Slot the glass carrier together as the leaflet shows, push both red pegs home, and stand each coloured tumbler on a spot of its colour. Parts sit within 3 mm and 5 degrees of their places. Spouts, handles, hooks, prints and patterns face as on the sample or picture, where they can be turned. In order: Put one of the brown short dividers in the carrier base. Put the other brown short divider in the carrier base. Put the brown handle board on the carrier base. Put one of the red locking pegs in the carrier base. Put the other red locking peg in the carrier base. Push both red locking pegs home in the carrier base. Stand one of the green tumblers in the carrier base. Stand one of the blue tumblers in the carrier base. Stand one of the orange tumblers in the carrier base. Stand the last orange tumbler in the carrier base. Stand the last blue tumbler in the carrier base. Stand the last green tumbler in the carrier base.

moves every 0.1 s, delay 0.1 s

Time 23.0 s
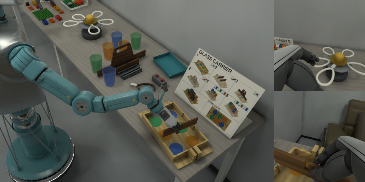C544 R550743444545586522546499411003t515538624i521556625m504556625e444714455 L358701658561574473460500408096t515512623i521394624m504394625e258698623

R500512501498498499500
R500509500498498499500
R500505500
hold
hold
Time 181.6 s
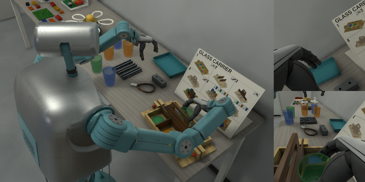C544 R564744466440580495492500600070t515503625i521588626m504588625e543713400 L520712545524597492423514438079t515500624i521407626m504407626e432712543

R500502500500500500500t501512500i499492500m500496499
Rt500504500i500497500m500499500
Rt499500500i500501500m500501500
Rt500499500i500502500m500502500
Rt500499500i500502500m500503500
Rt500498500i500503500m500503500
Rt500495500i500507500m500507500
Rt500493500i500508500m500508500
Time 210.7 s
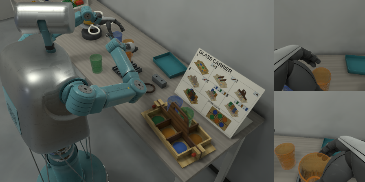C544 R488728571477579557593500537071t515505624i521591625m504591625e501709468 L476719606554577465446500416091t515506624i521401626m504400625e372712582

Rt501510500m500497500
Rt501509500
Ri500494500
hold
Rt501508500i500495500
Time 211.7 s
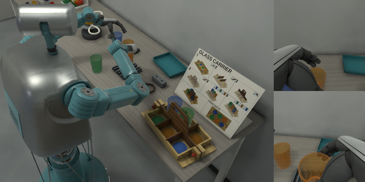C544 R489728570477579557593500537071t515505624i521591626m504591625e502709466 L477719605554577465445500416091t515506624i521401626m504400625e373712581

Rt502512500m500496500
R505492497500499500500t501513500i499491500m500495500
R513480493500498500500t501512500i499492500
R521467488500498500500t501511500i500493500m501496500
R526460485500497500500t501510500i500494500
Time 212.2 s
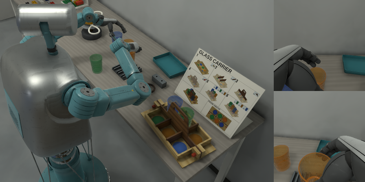C544 R494721567476579557592500539070t516505624i521590625m504590625e506706464 L477719605554577465445500416091t515506624i521401626m504400625e373712581

R529456484500496500500t501509500m501497499e523477486
R530455483500496500500t501508500i500495500e522474486
R531455482500496500500t500507501m500498500e520475486
R531456481500496500500t500506500i500496500e518477485
R532460478500496500500
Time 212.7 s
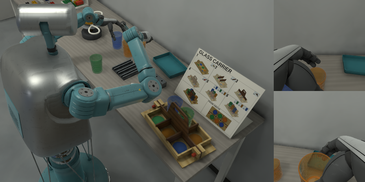C544 R509698557472579555589500546071t515505625i521590625m504590625e517694456 L477719605554577465445500416091t515506624i521401626m504400625e373712581

R534465474500496500500t501510500i500495501m500497500
R536472469499496500500t501511500i500494501
R537478466500496500500t501509501
R537485463500495501500t501509500
R537492460500495501500t501510500m500496500
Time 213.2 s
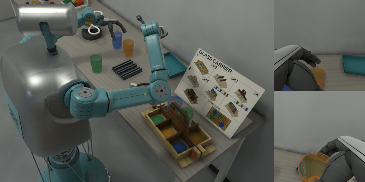C544 R527684541468579552585500553071t515505625i521591626m504590625e524689442 L477719605554577465445500416091t515506624i521401626m504400625e373712581

R537497458500496500500t502514499i499491500m500495499e511500461
R536499457500497500500
R535499456500496500500t502513500
R533500456499496500500t501511500i500493500m501496500
R532500455499496500500t500508500i500495500m501497500
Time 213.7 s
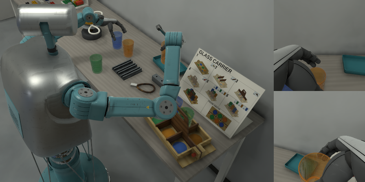C544 R546683518464579550581500559070t516505624i521590625m504590625e528690422 L477719605554577465445500416091t515506624i521401626m504400625e373712581

R532499454500496500500t500506500i500497500m501498500
R531500454500496500500t500505500m500498500
R530500454500496500500t501504500i500498500m500499500
R529502453500496501500
R528505452499496501500
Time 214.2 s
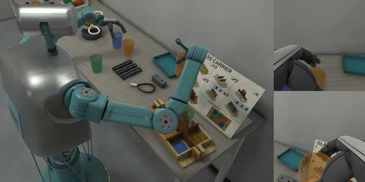C544 R561684493460579548577500564071t516505624i521591625m504590625e527690407 L477719605554577465445500416091t515506624i521401626m504400625e373712581

R525510452499496500500
R522516453500496500500
R519522454500496500500t500504500
R516528456500496500500e492504476
R513533459500495500500
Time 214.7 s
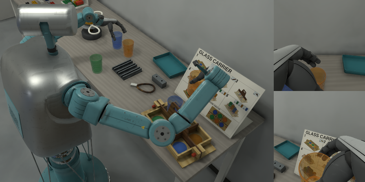C544 R572694468457579544572500570072t515504624i521591625m504591625e524691395 L477719605554577465445500416091t515506624i521401626m504400625e373712581

R510536460499496500500
R509539462499496500500
R509539462500496500500t501503500
R507540466500496500500
R505541472499497500500t501503501
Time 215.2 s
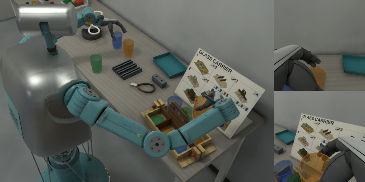C544 R577714448454579541566499575072t515504624i521591625m504591625e519696387 L477719605554577465445500416091t515506624i521401626m504400625e373712581

R503539482499498500500
R502533492
R500521498t501508500i500496500m500498500
R500509500t501512500i500494501m500496500
Rt502516500i500491501m500495500
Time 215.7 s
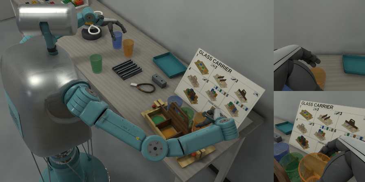C544 R578728443454579540565500576071t515505624i521591625m504591625e518700386 L477719605554577465445500416091t515506624i521401626m504400625e373712581

Rt501514500
Rt501512500i500492500
Rm501495500
Rt501511500
R500499501
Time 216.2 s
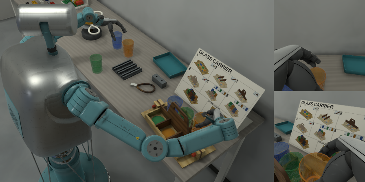C544 R578728443454579540565500576070t515505625i521590625m504590625e518700387 L477719605554577465445500416091t515506624i521401626m504400625e373712581

Rt501510500i499493501m500496500
R499499501
Rt501509500i499494501
Rt501511500i500493500
Rt501514500i500491500m501495500
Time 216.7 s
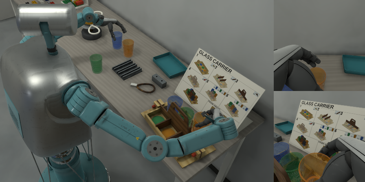C544 R577728443454579540565500576070t515505625i521591626m504590625e517700387 L477719605554577465445500416091t515506624i521401626m504400625e373712581

R500501500t501515500i500490500
R498508501t501514499i500491500
R496516501t501513499i499492500
R497522501
R499524501t501511500i499493500
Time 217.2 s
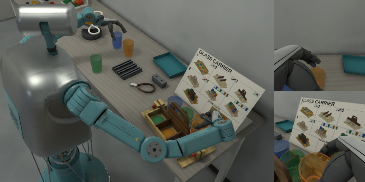C544 R576734444454579540565500576070t515505624i521590625m504590625e516703386 L477719605554577465445500416091t515506624i521401626m504400625e373712581

R500524501t501509500i500495500m500497499
R500521500t501506500i500496500
R500515499t501505501i500497501m500498500
R500509500t501504500i500498500
Rt501504500m500499500
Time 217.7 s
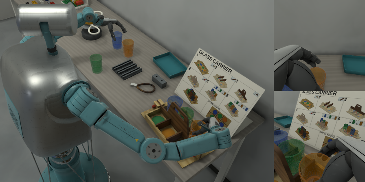C544 R576744444454579540565500576071t516504624i521591626m504590625e516706388 L477719605554577465445500416091t515506624i521401626m504400625e373712581

R500502500500500500500t500508500i500495500m500497500
Rt500511501i499494501
Rt500509500
Rt500507500i499496500
R500500500t500510500i500494500
R500498500t500511500m500496500
R499497500t500510500
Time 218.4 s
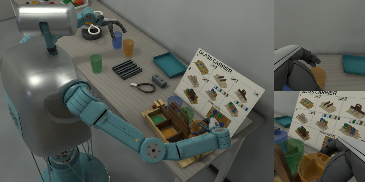C544 R576744444454579540565500576071t516505624i521590625m504590625e516706388 L477719605554577465445500416091t515506624i521401626m504400625e373712581

Rt500509500i499495500m501497500
R499500501t501508500
R499502501i499496501
R500503500t501507501
Rt500506500i500496500m500498500
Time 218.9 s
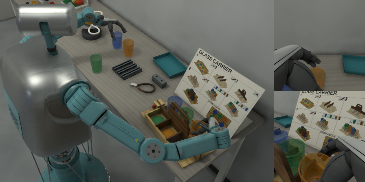C544 R576744444454579540565500576071t516505624i521591626m504590625e515707388 L477719605554577465445500416091t515506624i521401626m504400625e373712581

Rt500509500i500495500m500497500
Rt500514500i500492500m500496500
Rm500495500
Rt500509500i499495500m500497500
Rt500502500i500499500m500499500
Rt500499500i500501500m500501500
Rt500498500i500501500m500502500
Rt500498500i500502500m500502500
Rt500498500i500503500m500503500
Rt500493500i500506500m500506500
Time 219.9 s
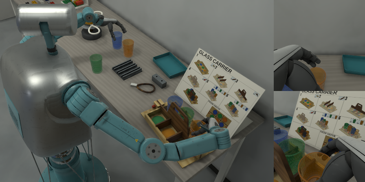C544 R576744444454579540565500576075t517502624i522592625m504592625e515707388 L477719605554577465445500416091t515506624i521401626m504400625e373712581

Rt499492500i500507500m500507500
Ri499504500
hold
hold
R500498500
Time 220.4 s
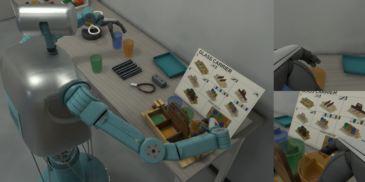C544 R576744444454579540565500576090t516494624i521599625m504599625e515707388 L477719605554577465445500416091t515506624i521401626m504400625e373712581

R500496500
R500493500
R500493500
R500495500
hold
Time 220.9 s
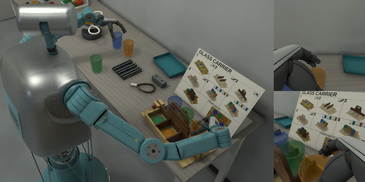C544 R576742444454579540565500576090t516494624i521599625m504599625e516706387 L477719605554577465445500416091t515506624i521401626m504400625e373712581

hold
R500498500 L500499500
R500485500e502492495 L500492500
R500470500e503486493 L500484500
R500456500e504483493 L500481500
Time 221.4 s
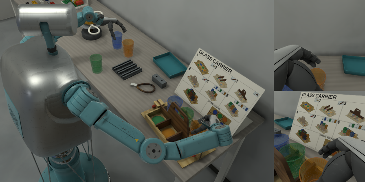C544 R576735444454579540565500576090t516494624i521599625m504599625e516703386 L477716605554577465446500416091t515506624i521401626m504400625e373711581

R500451500e505482496 L500484500
R500456500 L500492500
R500466500 L500497500
R500482500
R500494500
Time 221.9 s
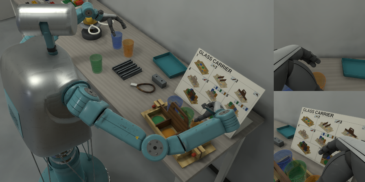C544 R576716444454579540565500576090t516494624i521599625m504599625e518696385 L477712605554577465445500416091t515506624i521401626m504400625e374709582

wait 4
R500501500
hold
hold
hold
B500503500
